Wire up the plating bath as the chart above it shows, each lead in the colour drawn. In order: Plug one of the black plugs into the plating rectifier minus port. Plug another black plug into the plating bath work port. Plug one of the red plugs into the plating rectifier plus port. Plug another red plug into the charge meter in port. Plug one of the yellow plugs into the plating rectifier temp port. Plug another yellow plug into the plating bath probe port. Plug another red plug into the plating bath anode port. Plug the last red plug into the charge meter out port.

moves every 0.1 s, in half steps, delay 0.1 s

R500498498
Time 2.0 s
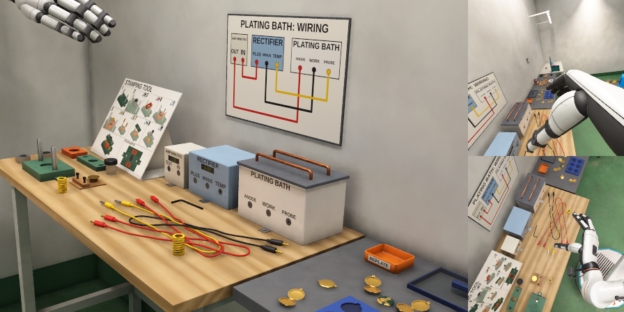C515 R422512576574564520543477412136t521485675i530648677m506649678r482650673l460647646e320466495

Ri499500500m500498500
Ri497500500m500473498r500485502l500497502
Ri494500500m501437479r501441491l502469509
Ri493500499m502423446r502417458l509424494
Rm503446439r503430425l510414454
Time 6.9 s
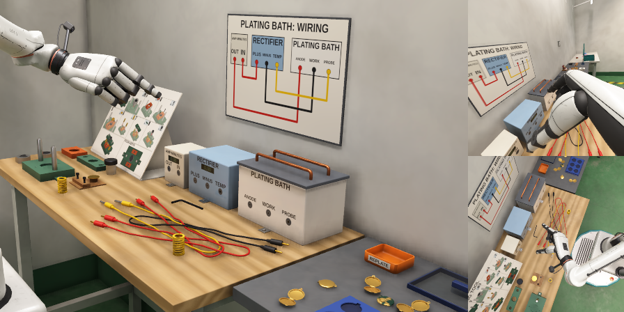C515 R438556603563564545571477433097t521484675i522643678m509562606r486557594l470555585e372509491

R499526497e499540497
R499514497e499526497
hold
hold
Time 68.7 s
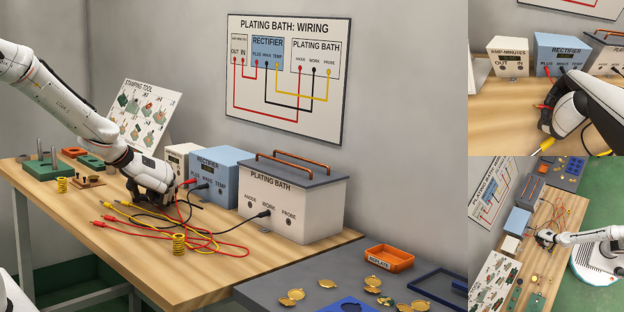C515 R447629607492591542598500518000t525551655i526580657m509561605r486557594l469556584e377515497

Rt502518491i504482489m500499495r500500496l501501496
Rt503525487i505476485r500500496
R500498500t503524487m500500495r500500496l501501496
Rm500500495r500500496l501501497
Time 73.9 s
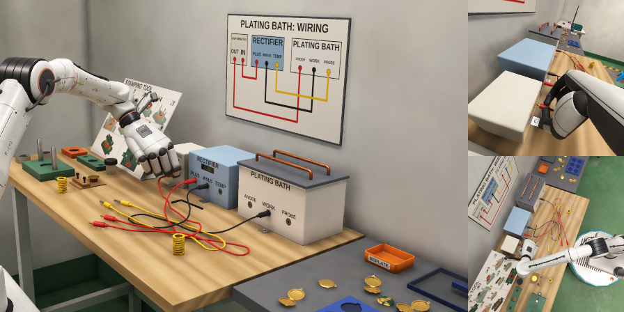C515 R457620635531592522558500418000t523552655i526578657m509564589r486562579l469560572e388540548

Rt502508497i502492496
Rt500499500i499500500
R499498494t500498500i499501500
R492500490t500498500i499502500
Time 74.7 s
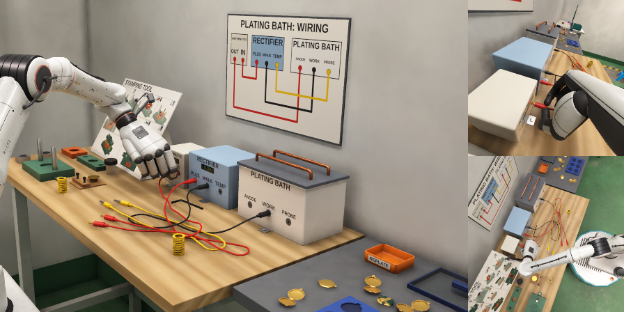C515 R454620633532592522557500418000t524553654i526577657m509561601r486558590l469556581e386537546

R494498494m500500495r500500496
Rr500500496
R501498498m500500496r500501496l501501497
Rm500500496r500501496l501501497
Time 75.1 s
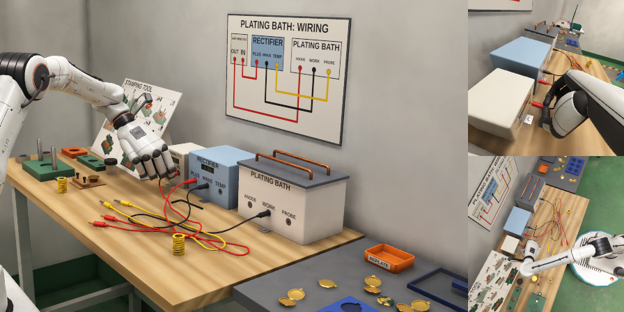C515 R453620632531592522557500418000t525555654i528576656m509562595r486558585l470557577e386537545

R502496501m500500496r500501496l500501497
R503492502m500501496r499501496l500501497
R507494504t501513493i501487492
R510496506t502516492i502485491m500502498r499502498l500501498
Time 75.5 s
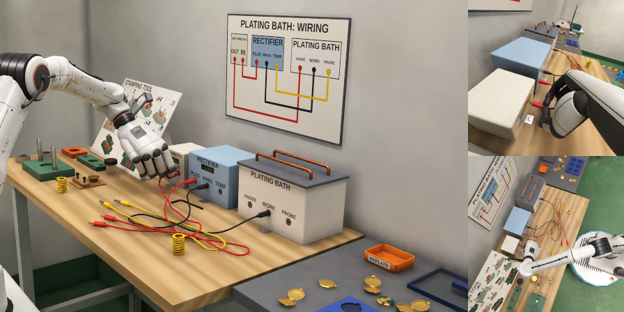C515 R454620633531592522557500418000t524555654i526575656m509563590r486559580l469559573e386537546

R515498509t504518491i504483490
R520496513t504520489i504480488
R522498514t505523487i505478486
R522498514t505524486i505477485
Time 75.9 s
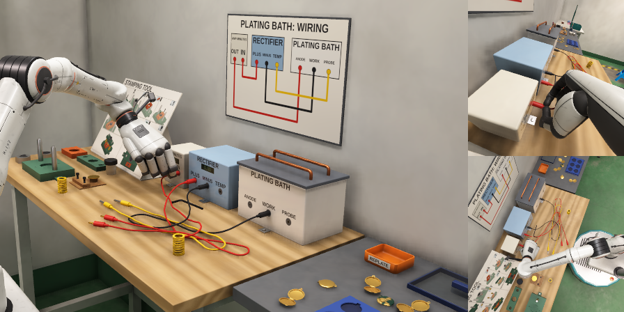C515 R455619634531593522557500418000t523556654i526576657m509564589r485561580l469559572e387539547

hold
hold
hold
R515498507
R506500501t505520489i505479487m500500499r500501499
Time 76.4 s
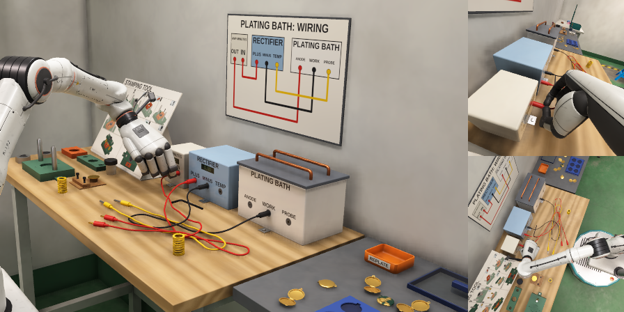C515 R455619634531592522557500418000t523556654i526576657m509564589r485561580l469559572e387539547

R499500494t504516491i504483490
R495500490t503514493i503485492m500501499l500500499
R493500489t503508495i502492494m500500503r500499502l501499502
R492500490t502504498i501498498m500500506r500496505l502497508
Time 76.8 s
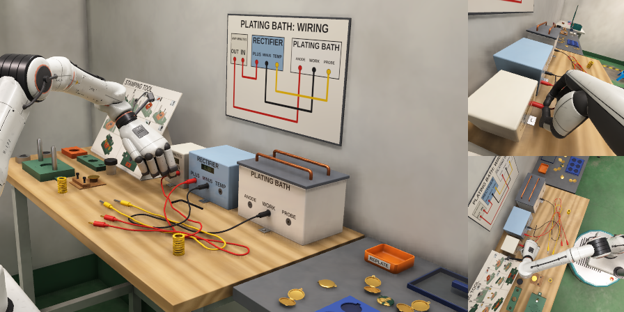C515 R455619633532592523558500418000t524555655i526575657m509564588r486561579l468559572e386537546

R492498490t501494500i499509500m500498514r500498509l501497507
R493496493t500486502i498516500m500499508r500498511l501498509
R491492492t499485501i497516501r500499508
R490492489t499492500i498508500m499500503r500498504l501499504
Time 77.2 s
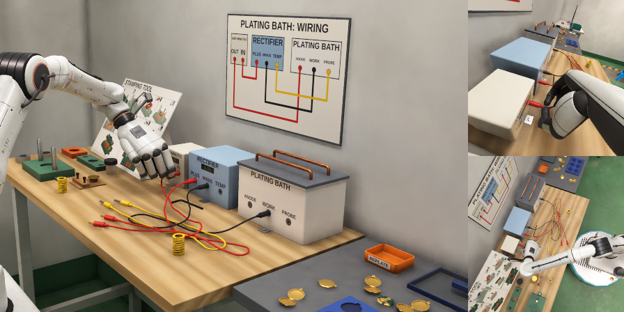C515 R453619632532592522557500418007t525546656i525587656m509563600r486558590l470556582e385536545

R490494489t500499499r500500502l500500502
R493494493i500499500
R496496495m500500503
hold
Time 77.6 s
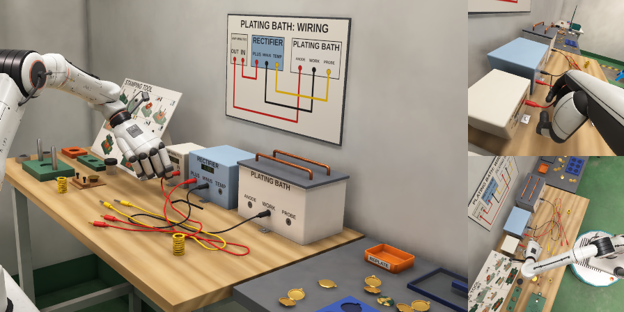C515 R451618631532592522557500418013t524542655i524591657m509562603r486557594l469555585e385535543

hold
hold
R499492497m500500501
R500486496500496500500
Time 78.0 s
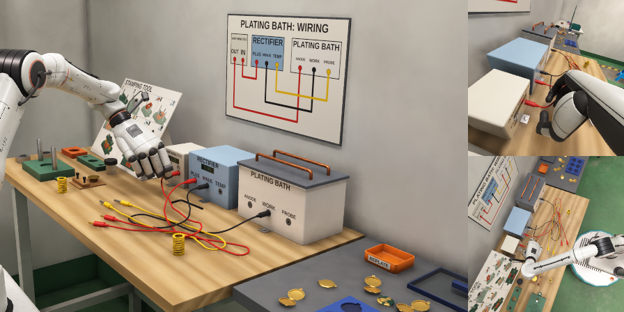C515 R451618630531592522557500418013t524543655i524591657m509562605r486557594l469556585e385535543

R498478492500488500500
R498474487499482502500
R496474483498476503500
R496478479498470503500
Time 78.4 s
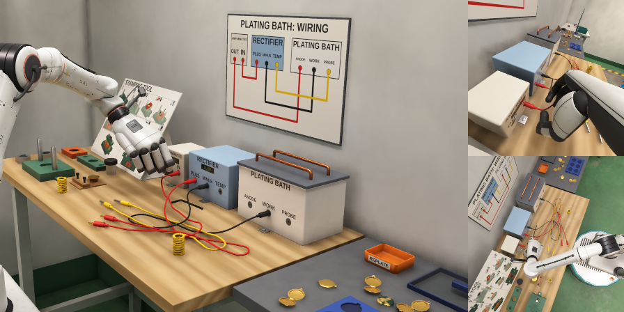C515 R450613629527593525568500426012t524543655i524591657m509562605r486557594l469556585e383530537

R496480476498466503500
R494484475497466505500
R493488472495466504500
R495490471495466504500
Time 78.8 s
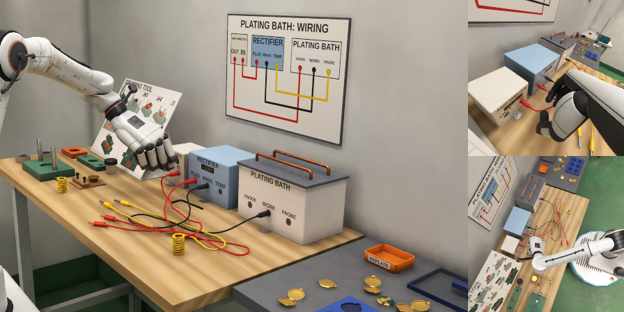C515 R449611624517594528585500447012t524543655i524591657m509562605r486557594l469556585e381522524

R495492474495466504500
R494494472495466504500
R493496472496466502500
R495498471497466501500
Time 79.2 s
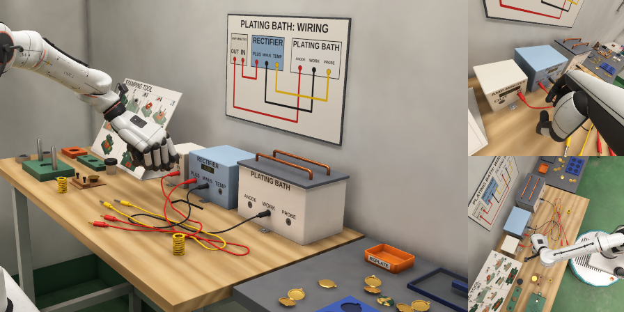C515 R447610618508596528596501471012t524543655i524591657m509562605r486557594l469556585e379518512

R494498472497466501500
R495498474497466501500
R495500474497466501500
R495502474500466500500
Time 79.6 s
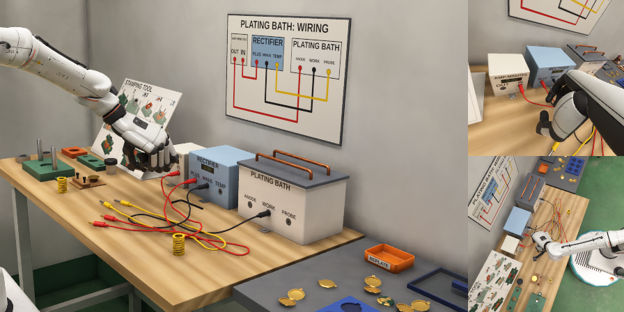C515 R445610613500597526600501497012t524543655i524591657m509562605r486557594l469556585e377516502

R493502472502464501500
R493502472503466502500
R495504474503466502500
R495504474504466500500
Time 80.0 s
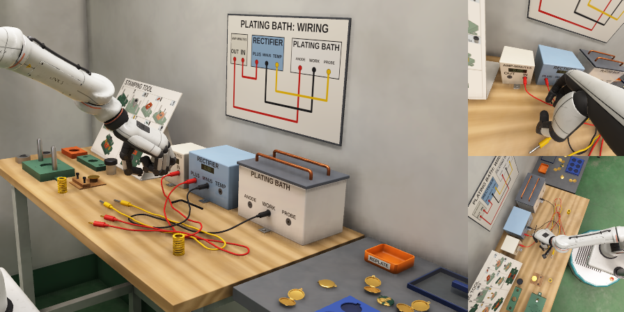C515 R443612608492596526597502524012t524543655i524591657m509562605r486557594l469556585e373515492

R494504475506466501500
R494506475507468504500
R497506479507472504500
R497504482506474501500
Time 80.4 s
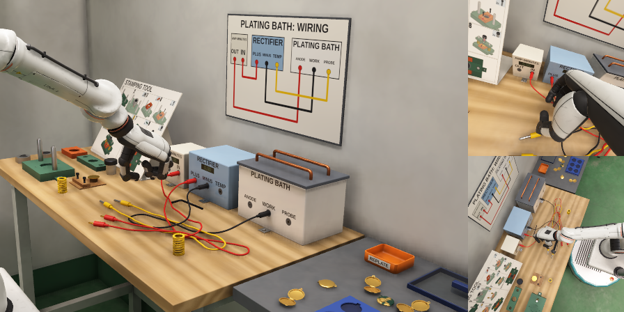C515 R442613603484595527588502547012t524543655i524591657m509562605r486557594l469556585e371515487

R498504485506476501500
R498506485505478503500
R496508483504476505500
R496506483504474505500
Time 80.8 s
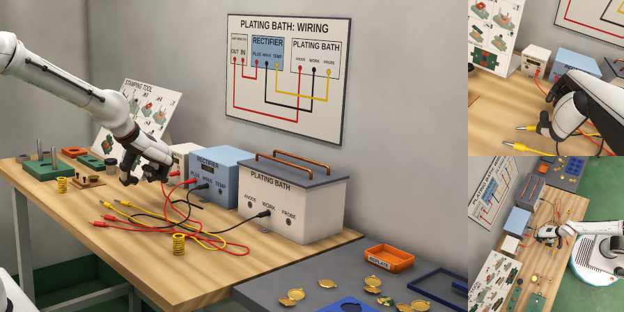C515 R441615600478594527579501562012t524543655i524591657m509562605r486557594l469556585e370515487

R496508483506472506500
R494510482506468506500
R494512482507466504500
R496512483507466504500
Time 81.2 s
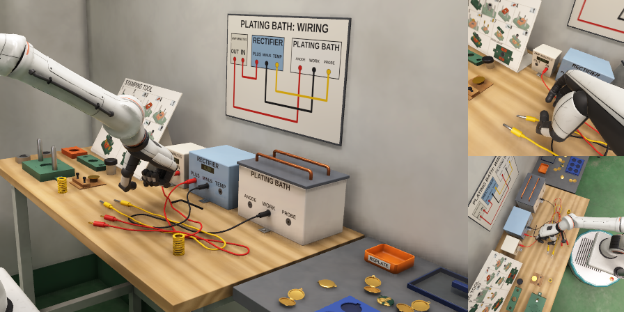C515 R439617596469592524562501578012t524543655i524591657m509562605r486557594l469556585e373515490

R496514483504472505500
R497516486502478504500
R497516489502486504500
R497510493501492503500
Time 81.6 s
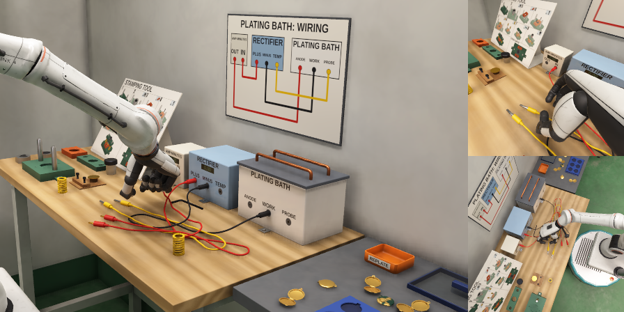C515 R438620593463591521548500588012t524543655i524591657m509562605r486557594l469556585e378515494

R498504496
hold
R499500497
hold
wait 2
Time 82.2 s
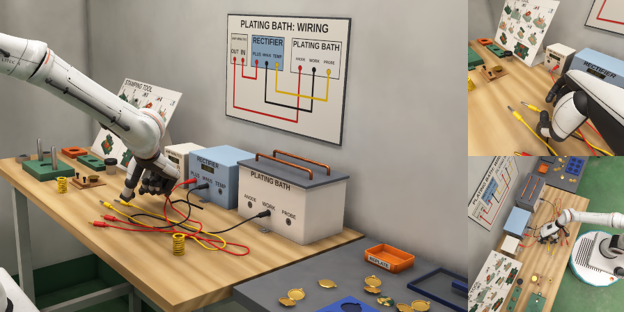C515 R438621592462590520547500588012t524543655i524591657m509562605r486557594l469556585e379515494

R494502501500498500500t500501499i500498499
R489506507t500504498i501495498m500500498r500500498l501500498
R479512511500496500500t500501499i500498499m500501500r500499500l501500500
R473516514501494498500t500504499i500496499m500500498r500500498l501500498
R475518513501494498500t500499501i500501501m500500502r500500501l500500501
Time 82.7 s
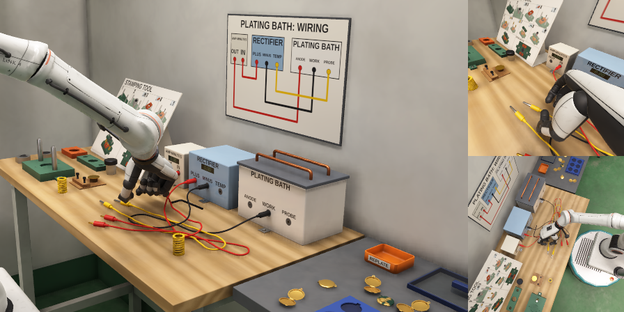C515 R435623594462591519545500589009t524545653i525588656m509562604r486557593l470555584e379515495

R480520509500496500500
R488522504
R494520501t500502500i500497500
R497514501t500505500i500495500
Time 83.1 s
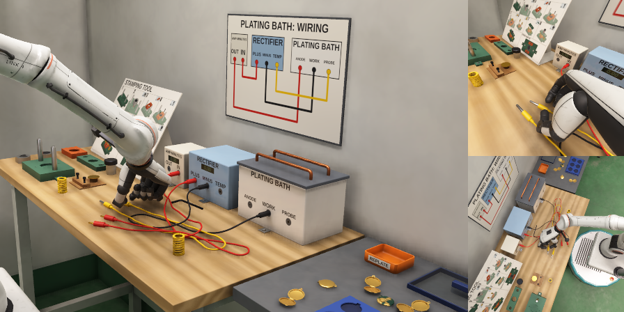C515 R431628596462591517542500591010t524545654i525589656m509561606r486557594l470556584e381515497

R497508501
Ri501495500
Rt500502500i501495500
hold
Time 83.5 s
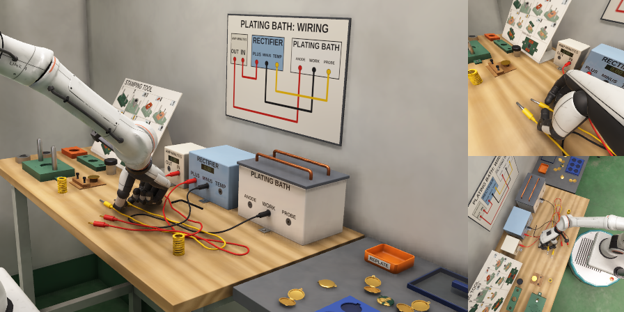C515 R431630597462591518542500591002t524549654i526583657m509561606r486557594l470556585e382516497

Rt500503500i500495500
R499498497t500502499i500496498m500500499
Rt501512494i502488493m500500496r500501497l501500497
Rt503521489i504479487m500499495r500500496l501501496
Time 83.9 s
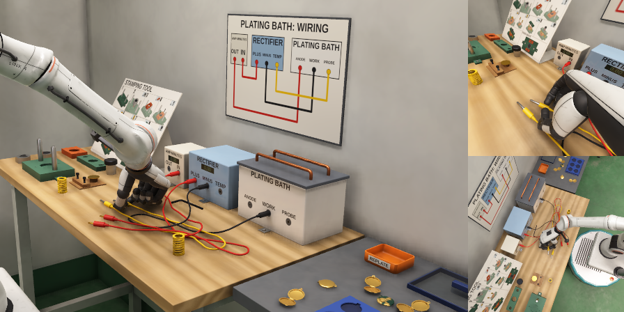C515 R431630597462591518542500591000t524551654i526580656m509561605r486557594l470556584e381515497

R500496500t503519491i504483490m500500495r500500496
Rt502514494i502487493m500500495r500500496l501501496
Rt502510496i502490495m500500495r500500496
Rm500500496r500501496l501501497
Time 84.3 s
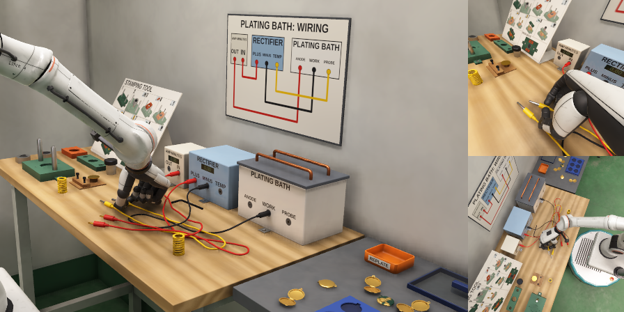C515 R431629597462591518542500591000t524552654i526578656m509561598r486557588l470557579e381515497

Ri502490495m500500496r500501496l500501497
Rm500500496r500501496l500501497
Rm500500496r500501496l500501497
R501492498500502500500
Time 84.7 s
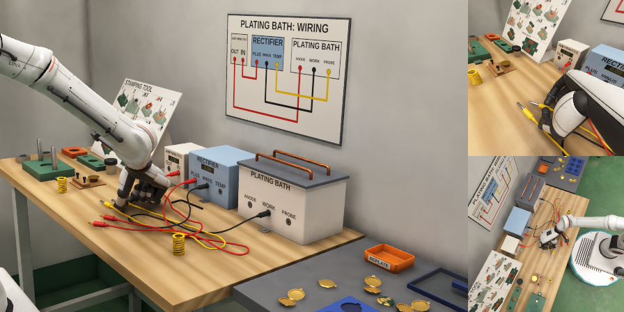C515 R431629597462591518542500591000t524552654i526578656m509561593r486558583l470558575e381515497

R501486498500504500500m500502498r499501497l500501498
R502476497500512500500
R506470494497518501500m500502498r499502498
R509464494496526500500t502512495i502489494l500500499
